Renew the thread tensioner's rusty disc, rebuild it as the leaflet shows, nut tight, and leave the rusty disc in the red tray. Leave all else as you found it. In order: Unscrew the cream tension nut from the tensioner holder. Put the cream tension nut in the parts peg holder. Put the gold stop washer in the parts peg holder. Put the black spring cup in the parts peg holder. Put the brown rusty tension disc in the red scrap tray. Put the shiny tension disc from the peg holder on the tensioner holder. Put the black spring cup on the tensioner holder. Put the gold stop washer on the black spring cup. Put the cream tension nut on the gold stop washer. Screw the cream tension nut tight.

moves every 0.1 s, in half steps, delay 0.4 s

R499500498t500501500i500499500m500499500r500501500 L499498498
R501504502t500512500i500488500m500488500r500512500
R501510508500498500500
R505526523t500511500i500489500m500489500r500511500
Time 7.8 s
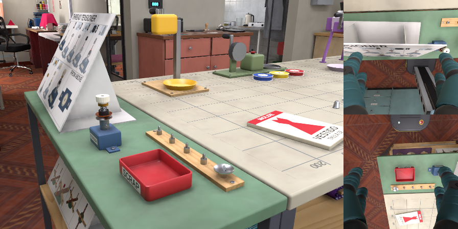C519 R468490346500600500451500587112t519434631i519566631m481566631r481434631e480449272 L453487457500600500549500413112t519566631i519434631m481434631r481566631e380450442

R510544539500496500500t500511499i500490499m500490499r500510499
R516564556t500511500i500489500m500489500r500511500 L497500499
R521580571502496499500t500511500i500489500m500489500r500511500e518516563
R521588579t500512500i500489500m500489500r500511500
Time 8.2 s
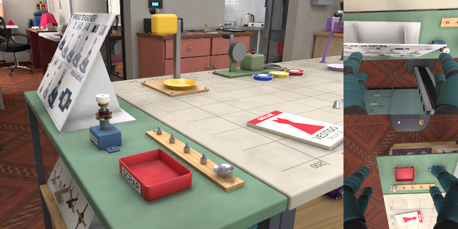C519 R468491347500600500451500587095t519445631i519556632m481556632r481444632e480450273 L453487457500600500549500413112t519566631i519434631m481434631r481566631e380450442

R522594583502496499500t500512500i500489500m500489500r500511500
R523594585t500510500i500489500m500489500r500511500
R523596585t500505500i500495500m500495500r500505500e511534587
R522592581504496499500t500503500i500495500m500495500r500505500
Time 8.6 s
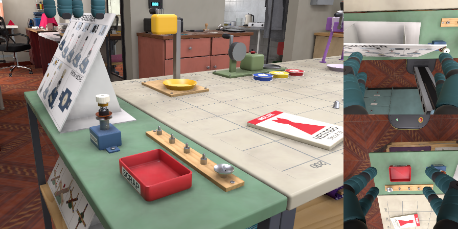C519 R471502357499600499449500586070t519458631i519544631m481544631r481456631e483451280 L453487457500600500549500413112t519566631i519434631m481434631r481566631e380450442

R519582574t500504499i500495499m500495499r500505499
R516566558503496497500t500511498i500484497m500484497r500516497
R511548541t500504499i500494499m500494499r500506499
R507530523t500497500i500501500m500501500r500499500
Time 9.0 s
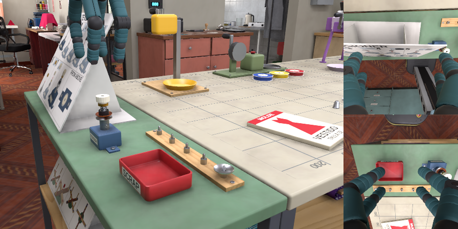C519 R475517371499600499448501585049t519469631i519534631m481534631r481466631e485456294 L453487457500600500549500413112t519566631i519434631m481434631r481566631e380450442

R503514510502498499500t500494501i500506501m500506501r500494501
hold
hold
L499498496
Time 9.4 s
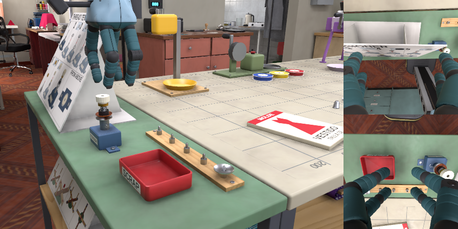C519 R477528380500600499446501584032t519476630i519524630m481524630r481476630e486461304 L453487457500600500549500413112t519566631i519434631m481434631r481566631e380450442

Rt500499500
hold
hold
R499498496
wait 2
R499498496 B500500502
B503502513
B507506530
B510509545
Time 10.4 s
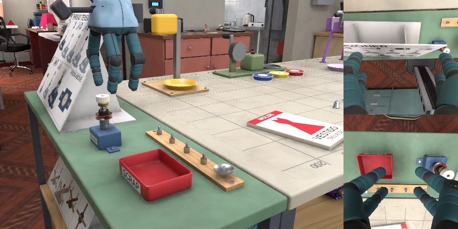C519 R478529381500600500445500584044t519470631i519530631m481530631r481470631e486463306 L453487457500600500549500413112t519566631i519434631m481434631r481566631e380450442

B511509550
B510508546
B506506531
B502503513
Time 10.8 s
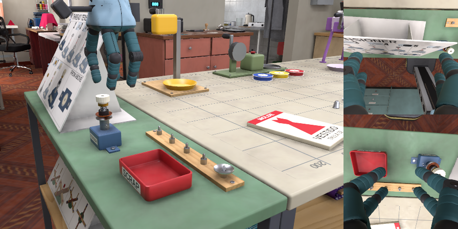C519 R475529388500600500440500580044t519470631i519530631m481530631r481470631e487463312 L446486463500600500554500416112t519566631i519434631m481434631r481566631e376450443

hold
hold
hold
hold
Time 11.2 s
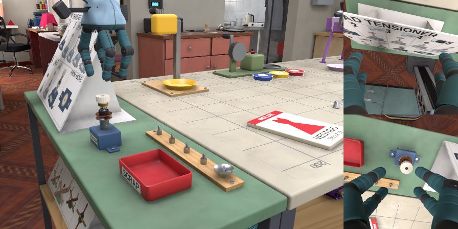C519 R469529404500600499432501573044t519470631i519530631m481530631r481470631e490462330 L431487475500600499563499423112t519566631i519434631m481434631r481566631e362450446

hold
hold
hold
hold
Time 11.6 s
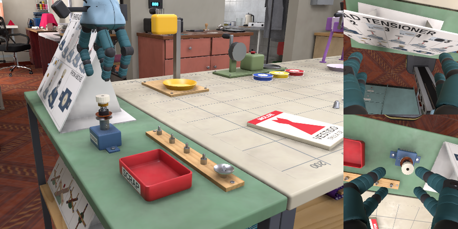C519 R469529403500600500432500573044t519470631i519530631m481530631r481470631e490463331 L431487474500600500564500423112t519566631i519434631m481434631r481566631e362450446

hold
hold
hold
hold
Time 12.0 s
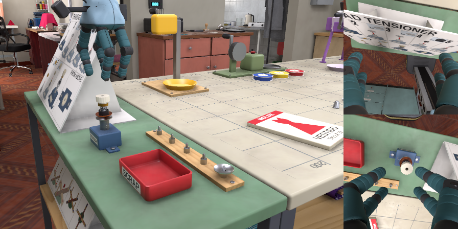C519 R469529404500600500432500573044t519470631i519530631m481530631r481470631e490463331 L431487474500600500564500423112t519566631i519434631m481434631r481566631e362450446

R499500496500516500500t500502500i500498500m500498500r500502500
R499500496500532500500t500509500i500492500m500492500r500508500
R499500498500544500500t500508499i500488498m500488498r500512498
R499500498502550499500t500503500i500496500m500496500r500504500
R499500498502550499500t500504500i500496500m500496500r500504500
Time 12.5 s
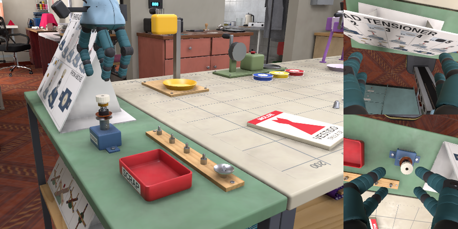C519 R469529404500600500432500573044t519470631i519530631m481530631r481470631e490463331 L431487474500600500563500423112t519566631i519434631m481434631r481566631e362450446

R499500496500552500500t500507498i500490497m500490497r500510497e492488501
R501500496500552500500t500519493i500472488m500472488r500528488
R499498498500552500500t500503499i500495499m500495499r500505499
R499500498500550500500t500510498i500486495m500486495r500514495
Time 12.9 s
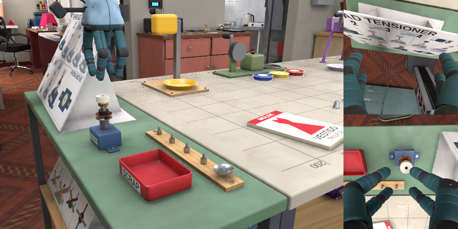C519 R469529404500600500451500587029t519477631i519522630m481522630r481479630e490462331 L431487474500600500563500423112t519566631i519434631m481434631r481566631e362450446

R499500498500550500500t500491504i500514506m500513505r500487505
R499500498500550500500t500493503
R497500499500550500500m500512504r500488504e492488502
R497502499500550500500i500507502r500494502
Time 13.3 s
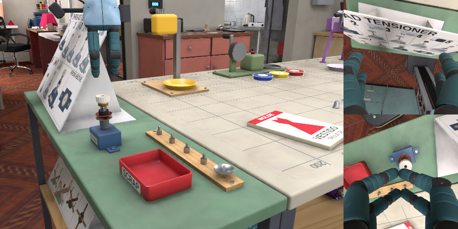C519 R469529404500600500478500598002t519488627i519506626m481508626r481492626e489460331 L431487474500600500564500423112t519566631i519434631m481434631r481566631e362450446

R497502499502552499500
R497502497502552499500
R499502496500550500500
R499502496500550500500e490490503
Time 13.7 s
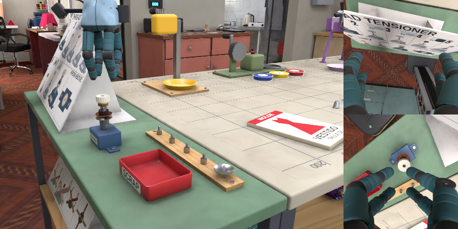C519 R469529404500600500507500600019t519482631i519517630m481518630r481482630e488459331 L431487474500600500563500423112t519566631i519434631m481434631r481566631e362450446

R497504499500550500500
R497504499500552500500
R497504499500552500500
R497502499502550499500
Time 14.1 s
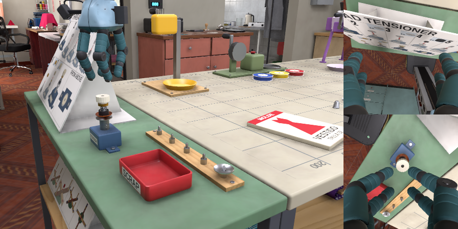C519 R468530404500600500535500594021t519481631i519519631m481519631r481481631e487457331 L431487474500600500563500423112t519566631i519434631m481434631r481566631e362450446

R497502499502550499500e489490506
R497504499500550500500
R497504499500550500500
R497504499500550500500
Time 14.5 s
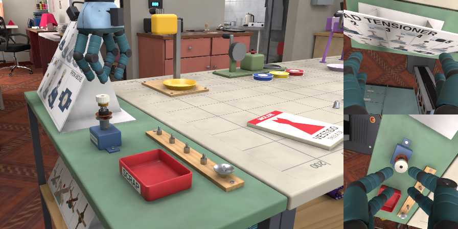C519 R468531404500600500560500580021t519481631i519519631m481519631r481481631e485456332 L431487474500600500564500423112t519566631i519434631m481434631r481566631e362450446

R497504499500552500500e489490506
R497506499500552500500
R496506499502552499500
R496506499502550499500
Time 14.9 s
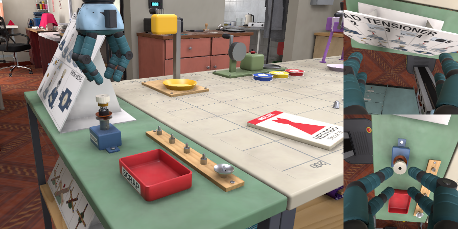C519 R468531404500600500578500562021t519481631i519519631m481519631r481481631e483454333 L431487474500600500563500423112t519566631i519434631m481434631r481566631e362450446

R497506499500550500500
R497506497500550500500e485490507
R497506499500550500500
R497506499500550500500e497502505
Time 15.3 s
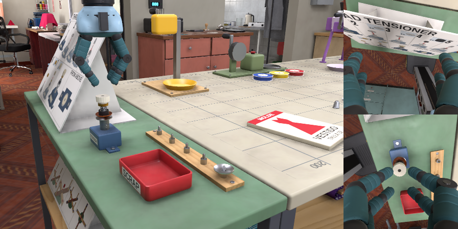C519 R467533405500600500594500534021t519481631i519519631m481519631r481481631e482452334 L431487474500600500563500423112t519566631i519434631m481434631r481566631e362450446

R497506499500552500500
R497506499500552500500
R499506498502552499500
R497506499502550499500
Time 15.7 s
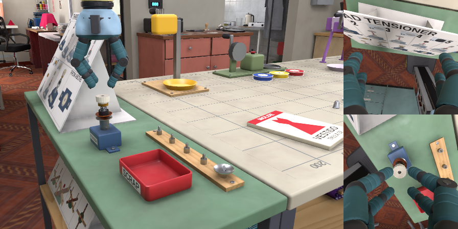C519 R467534405500600500600500506021t519481631i519519631m481519631r481481631e480451334 L431487474500600500564500423112t519566631i519434631m481434631r481566631e362450446

R497506497500550500500e507510502
R497506497500550500500
R499506498500550500500
R499506498500550500500
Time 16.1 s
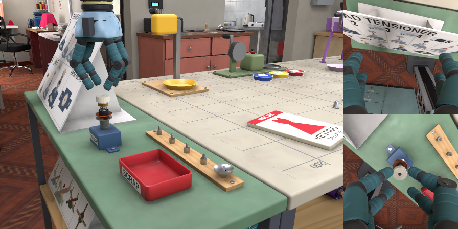C519 R467535405500600500597500477021t519481631i519519631m481519631r481481631e479451335 L431487474500600500563500423112t519566631i519434631m481434631r481566631e362450446

R499506498500550500500
R497506497500552500500
R497506499502552499500
R499506496500550500500
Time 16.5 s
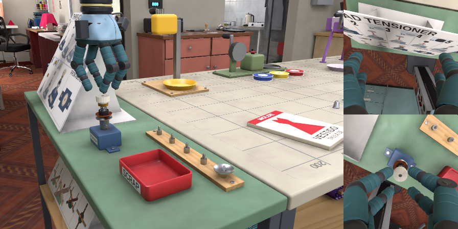C519 R466536405500600500587500450021t519481631i519519631m481519631r481481631e479452335 L431487474500600500564500423112t519566631i519434631m481434631r481566631e362450446

R499506496500550500500
R499506498500550500500e483490507
R499504498500548500500
R499502498500536500500
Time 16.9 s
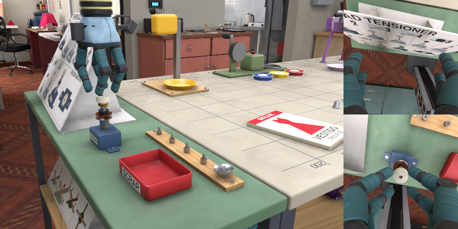C519 R466537406500600500569500427021t519481631i519519631m481519631r481481631e478451336 L431487474500600500563500423112t519566631i519434631m481434631r481566631e362450446

hold
hold
hold
hold
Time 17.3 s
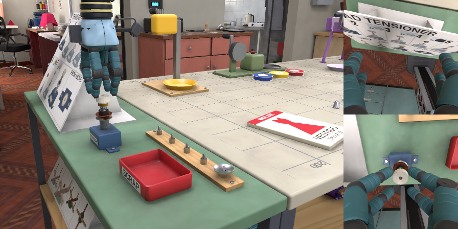C519 R466538406500600500546500411021t519481631i519519631m481519631r481481631e476449337 L431487474500600500563500423112t519566631i519434631m481434631r481566631e362450446

R499502496500516500500
R499504496500532500500e473486509
R499504496500544500500e443470518
R499504496500548500500e419462524
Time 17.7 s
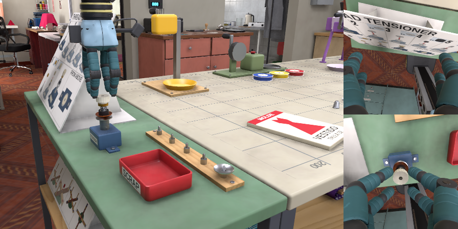C519 R466538406500600500541500409021t519481631i519519631m481519631r481481631e475449337 L431487474500600500563500423112t519566631i519434631m481434631r481566631e362450446

R499502498500550500500e410464527
R504502499502540499500
R506500498502526499500e458490513
hold
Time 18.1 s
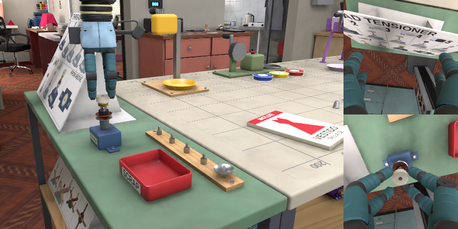C519 R466539405499600500525500403021t519481631i519519631m481519631r481481631e471447338 L431487474500600500564500423112t519566631i519434631m481434631r481566631e362450446

hold
hold
hold
hold
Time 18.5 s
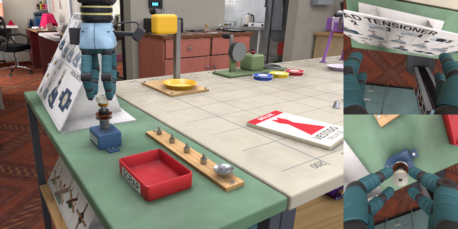C519 R466540406499600500506500400021t519481631i519519631m481519631r481481631e460442342 L431487474500600500564500423112t519566631i519434631m481434631r481566631e362450446

R499500498499486498500e515506500
R499502498499472498500
R499504498499460498500e541516495
R499506496500456500500e548520493
R499508498500454500500e552524492
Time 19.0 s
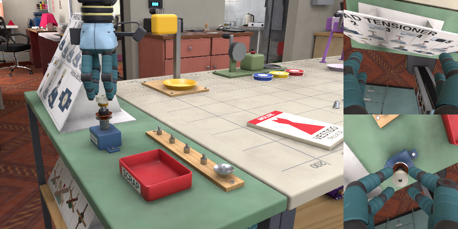C519 R466540405499600500504500400021t519481631i519519631m481519631r481481631e458442342 L431487474500600500563500423112t519566631i519434631m481434631r481566631e362450446

R499508498500454500500e548528493
R497508499500454500500e548530493
R499506496500454500500e546530492
R499504498502454499500
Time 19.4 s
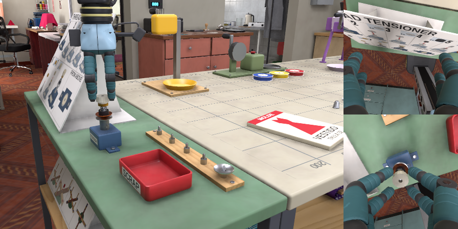C519 R466540406500600500522499402021t519481631i519519631m481519631r481481631e463443341 L431487474500600500563500423112t519566631i519434631m481434631r481566631e362450446

R501504497502454499500
R499504498500454500500e528522495
R499502496500456500500e532526494
R499502496500468500500
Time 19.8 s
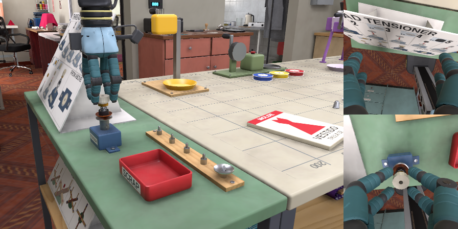C519 R466542406500600499546499411021t519481631i519519631m481519631r481481631e471448340 L431487474500600500563500423112t519566631i519434631m481434631r481566631e362450446

hold
hold
hold
hold
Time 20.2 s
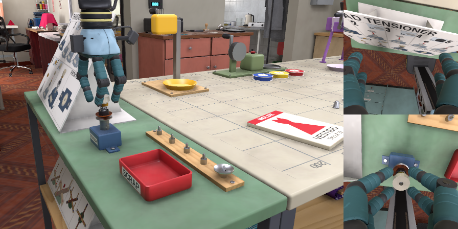C519 R466542406501600500568499426021t519481631i519519631m481519631r481481631e476451339 L431487474500600500563500423112t519566631i519434631m481434631r481566631e362450446

Rt500504500i500496500m500496500r500505500
R501498497
Rt500504500i500496500m500496500
Rt500504500i500496500m500496500r500505500
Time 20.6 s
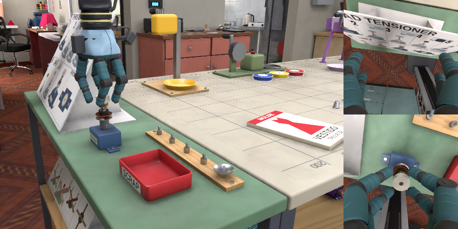C519 R466543406501600500573499432021t519481631i519519631m481519631r481481631e477452338 L431487474500600500563500423112t519566631i519434631m481434631r481566631e362450446

Rt500504500i500496500m500496500r500505500
Rt500504500i500496500m500496500
Rt500504500i500496500m500496500r500505500
Rt500504500i500496500m500496500r500505500
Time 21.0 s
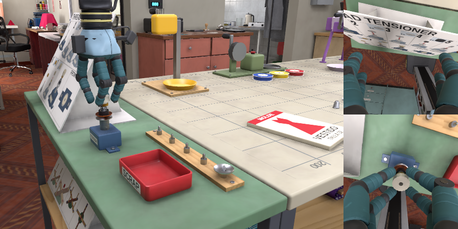C519 R466543406501600500573499432014t519485631i519515631m481515631r481486631e477452338 L431487474500600500564500423112t519566631i519434631m481434631r481566631e362450446

Rt500504500i500496500m500496500r500505500
Rt500505500i500495500m500496500r500504500
Ri500501500m500496500r500500499
Rt500501500i500499500m500499500r500502500
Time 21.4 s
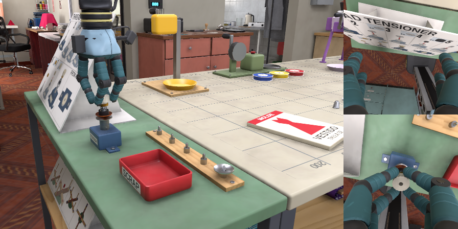C519 R466543406501600500573499432005t519490631i519511631m481511631r481490631e477452338 L431487474500600500563500423112t519566631i519434631m481434631r481566631e362450446

Rt500503498i500494497m500495498r500507497
Rt500506496i500488495m500490495r500512495
R499500496500494500500t500508495i500486493m500488493r500514493
R499500496500456500500m500488494
R499498496500414500500t500506498i500490496m500490496r500511495
R499498498501382502500t499504499i500492497m500493497r500509496e530530495
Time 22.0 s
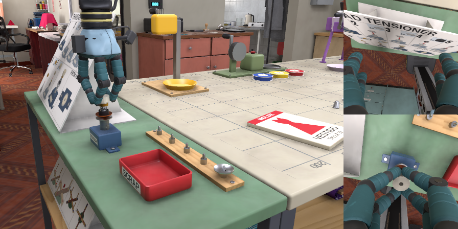C519 R466543406501600500573499432000t519494631i519508631m481508631r481494631e477452338 L431487474500600500564500423112t519566631i519434631m481434631r481566631e362450446

R499498498501368502500t499505498i500490496m500491496r500510495
R499498498500364500500t499506498i500488495m500492496r500510495
R501498497500362500500t500507497i500487494m500491495r500511495e526532496
R501498497500360500500
